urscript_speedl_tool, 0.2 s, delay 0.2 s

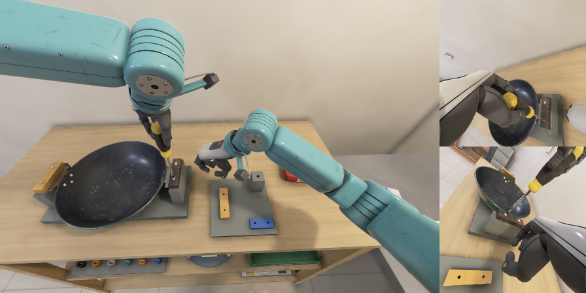R -21 434 312, 0 100 0, -90 0 44, 6, tips 17 32 106, 18 63 108, 6 43 75. L -137 280 307, 1 100 -1, 71 -1 -71, 22, tips 16 -26 124, 25 -64 126, 6 -63 125. Base. Head -3 46. Camera 576, 0 72 70, 100 0 0

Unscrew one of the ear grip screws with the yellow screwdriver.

speedl(in_tool([0.000, 0.000, 0.000, 0.00, 0.00, 0.00]), a=5) # right
rq_move(239) # right
set_thumb([0.000, 0.000, 0.000]) # right
set_index([0.000, 0.000, 0.000]) # right
set_middle([0.000, 0.000, 0.000]) # right
speedl(in_tool([-0.006, 0.000, -0.001, -0.03, 0.02, -2.19]), a=5) # left
rq_move(235) # left
set_thumb([-0.001, 0.011, 0.005]) # left
set_index([-0.003, -0.005, 0.001]) # left
set_middle([0.000, 0.000, 0.000]) # left
set_base([0.000, 0.000, 0.00])
set_head([0.00, 0.00])
